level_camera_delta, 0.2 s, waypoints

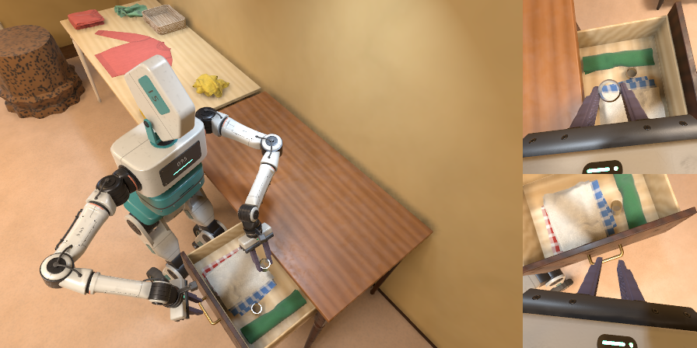R -190 1307 439, 35 93 15, 18 9 -98, 32. L 55 1284 601, 26 91 -34, -80 1 -60, 43. Base. Camera 2118, 3 77 64, 100 -3 0

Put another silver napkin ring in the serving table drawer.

R488501493500485495498 L500518483499500500497 B500500500
